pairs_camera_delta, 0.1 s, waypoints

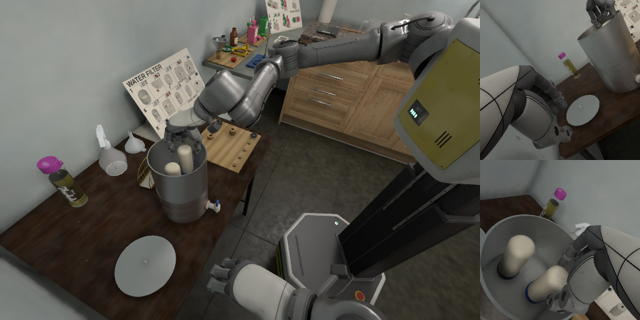R -167 -29 650, -10 67 73, -99 -16 1, 32, tips 13 17 134, 16 84 136, 7 48 76, -11 45 68. L -14 246 437, -42 48 77, 80 60 6, 28, tips 15 -28 134, 25 -73 135, 7 -73 135, -11 -73 131. Base. Camera 710, 9 -67 -73

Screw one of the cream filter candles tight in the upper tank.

R: rotation rx=-0.1 ry=+0.3 rz=-0.4 grip=-1 thumb thumb_x=+0 thumb_y=+1 thumb_z=+0 index index_x=-1 index_y=+1 index_z=+0 middle middle_x=+0 middle_y=-1 middle_z=+4 ring ring_x=+0 ring_y=-1 ring_z=+3 | L: position x=+0 y=+0 z=+0 rotation rx=-0.2 ry=+0.4 rz=+0.6 grip=+1 thumb thumb_x=+0 thumb_y=+1 thumb_z=+0 index index_x=+0 index_y=+0 index_z=+0 | base forward=+0 left=+0 turn_left=+0.0
